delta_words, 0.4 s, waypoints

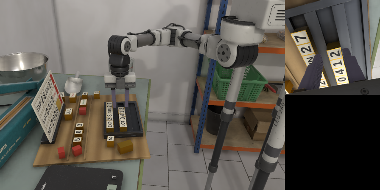R -70 455 773, 1 100 -9, 99 0 12, 35. Base. Camera 521, 2 47 88, 100 -3 0

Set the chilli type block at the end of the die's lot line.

R left 78 up 39 away 41 tipaway 2 open 3
